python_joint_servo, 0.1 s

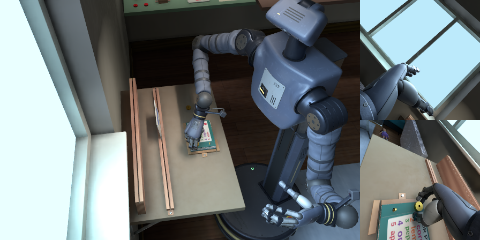R joints 24 60 -71 127 16 -48 41, 367 -155 44, 0 -1 -100, 79 62 -1, 32, tips 15 23 124, 24 70 125, 6 71 125, -10 41 66, -21 39 59. L joints -3 12 62 128 104 -70 36, 392 380 444, 48 -87 13, -83 -50 -26, 96, tips 15 12 123, 21 -106 124, 4 -106 125, -13 -107 122, -28 -104 102. Torso joints 784. Camera 826 687 1313, -27 -60 -75, -90 43 -2
right.servo_j([0.425, 1.042, -1.242, 2.224, 0.286, -0.834, 0.710])
right.gripper.move(0.032)
right.move_thumb(0.015, 0.023, 0.124)
right.move_index(0.024, 0.070, 0.125)
right.move_middle(0.006, 0.071, 0.125)
right.move_ring(-0.010, 0.041, 0.066)
right.move_little(-0.021, 0.039, 0.059)
left.servo_j([-0.047, 0.218, 1.074, 2.227, 1.815, -1.219, 0.635])
left.gripper.move(0.096)
left.move_thumb(0.015, 0.012, 0.123)
left.move_index(0.021, -0.106, 0.124)
left.move_middle(0.004, -0.106, 0.125)
left.move_ring(-0.013, -0.107, 0.122)
left.move_little(-0.028, -0.104, 0.102)
torso.move(0.784)

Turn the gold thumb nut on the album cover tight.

right.servo_j([0.640, 1.090, -1.406, 2.146, 0.680, -0.620, 0.219])
left.servo_j([-0.046, 0.219, 1.074, 2.225, 1.815, -1.219, 0.635])
